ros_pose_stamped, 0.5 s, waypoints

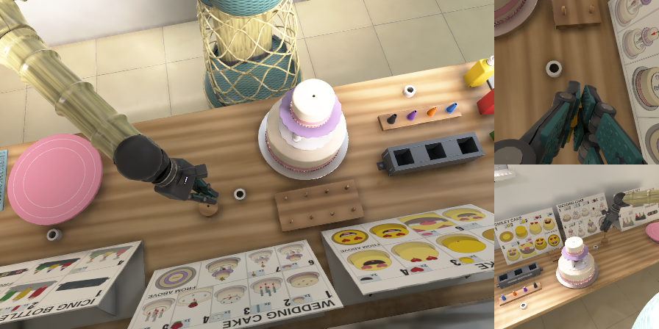R 823 -308 138, 20 36 -91, 87 -49 0, 5. Base. Camera 1046 -216 915, -33 3 -94, 25 97 -6
pose: {position: {x: 0.8226, y: -0.3075, z: 0.1384}, orientation: {x: -0.843, y: -0.493, z: -0.184, w: 0.107}}
gripper: {position: 0.0055}
base: {forward: 0.0000, left: 0.0000, turn_left: 0.000}

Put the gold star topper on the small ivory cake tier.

pose: {position: {x: 0.7721, y: -0.1820, z: 0.2635}, orientation: {x: -0.799, y: -0.566, z: -0.169, w: 0.116}}
gripper: {position: 0.0000}
base: {forward: 0.0001, left: 0.0000, turn_left: 0.000}
